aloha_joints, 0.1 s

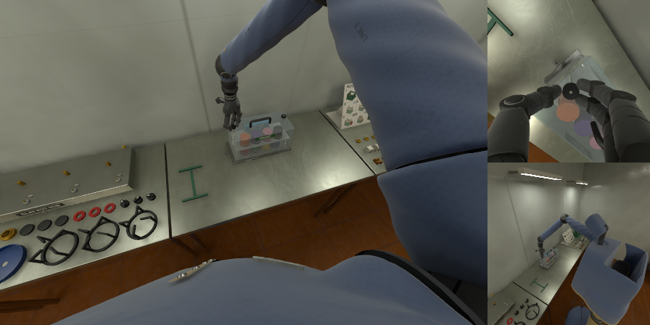R joints 109 -1 -145 79 -37 28 -155, 877 29 216, 0 0 -100, 86 -50 0, 24, tips 0 -24 176, 15 23 178, -15 23 178. Torso joints 938. Base. Head -2 54. Camera 133 -6 894, 58 -2 -81, -4 -100 0
[1.907, -0.020, -2.537, 1.384, -0.646, 0.482, -2.711, 0.16, 0.000, -0.024, 0.176, 0.015, 0.023, 0.178, -0.015, 0.023, 0.178, 0.938, 0.000, 0.000, 0.000, -0.040, 0.943]

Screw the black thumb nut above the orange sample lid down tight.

[1.893, -0.003, -2.501, 1.379, -0.689, 0.468, -2.734, 0.13, 0.000, -0.020, 0.176, 0.015, 0.024, 0.178, -0.015, 0.024, 0.178, 0.939, 0.000, 0.000, 0.000, -0.042, 0.943]
